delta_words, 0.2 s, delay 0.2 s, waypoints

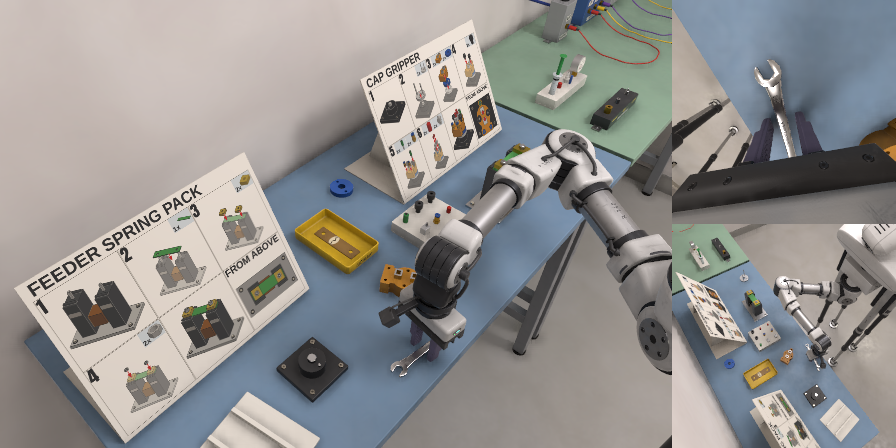R 161 844 561, 0 100 0, -61 0 79, 32. Base. Camera 1736, 0 69 72, 100 0 0

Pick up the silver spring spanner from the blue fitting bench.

R down 1 tipaway 0 close 32 B500500500
